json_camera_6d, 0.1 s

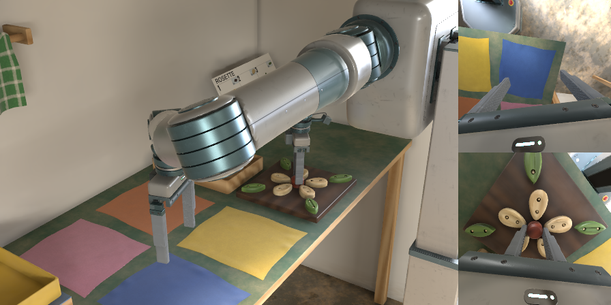R 223 79 1781, 2 90 43, 0 43 -90, 40. L -112 185 1181, 2 90 43, -33 41 -85, 128. Base. Camera 890, -2 -90 -43
{"right": {"position": [0.223, 0.079, 1.781], "rotation": [1.000, -0.020, -0.005, 0.004, 0.431, -0.902], "gripper": 0.040}, "left": {"position": [-0.112, 0.185, 1.181], "rotation": [0.944, 0.122, -0.305, -0.328, 0.413, -0.850], "gripper": 0.128}, "base": [0.000, 0.000, 0.000]}

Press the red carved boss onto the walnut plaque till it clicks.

{"right": {"position": [0.223, 0.085, 1.785], "rotation": [1.000, -0.020, -0.004, 0.005, 0.431, -0.902], "gripper": 0.031}, "left": {"position": [-0.113, 0.184, 1.181], "rotation": [0.944, 0.122, -0.305, -0.328, 0.412, -0.850], "gripper": 0.128}, "base": [0.000, 0.000, 0.000]}
